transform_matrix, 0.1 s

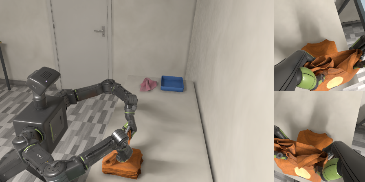R 480 -92 958, -56 54 -63, 76 1 -65, 3, tips 16 40 123, 21 58 125, 4 58 125, -13 54 122, -28 55 109. L 478 18 956, -55 -55 -63, -75 0 66, 2, tips 16 -40 123, 21 -58 125, 4 -57 125, -13 -52 122, -28 -53 109. Base. Camera 656 -1022 1827, -9 88 -47, 99 12 4
right matrix: 0.343 0.756 -0.558 0.480 0.844 0.013 0.537 -0.092 0.413 -0.655 -0.633 0.958; gripper: 0.003; thumb: 0.016 0.040 0.123; index: 0.021 0.058 0.125; middle: 0.004 0.058 0.125; ring: -0.013 0.054 0.122; little: -0.028 0.055 0.109
left matrix: 0.367 -0.751 -0.549 0.478 -0.834 -0.003 -0.552 0.018 0.413 0.661 -0.627 0.956; gripper: 0.002; thumb: 0.016 -0.040 0.123; index: 0.021 -0.058 0.125; middle: 0.004 -0.057 0.125; ring: -0.013 -0.052 0.122; little: -0.028 -0.053 0.109
base: 0.000 0.000 0.000

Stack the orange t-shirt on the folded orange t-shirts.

right matrix: 0.361 0.738 -0.570 0.488 0.841 0.007 0.542 -0.092 0.404 -0.675 -0.618 0.949; gripper: 0.000; thumb: 0.018 0.059 0.115; index: 0.020 0.047 0.121; middle: 0.004 0.053 0.123
left matrix: 0.385 -0.732 -0.561 0.487 -0.830 -0.010 -0.557 0.019 0.402 0.681 -0.612 0.947; gripper: 0.000; thumb: 0.017 -0.059 0.115; index: 0.020 -0.045 0.120; middle: 0.004 -0.052 0.123; ring: -0.013 -0.052 0.121
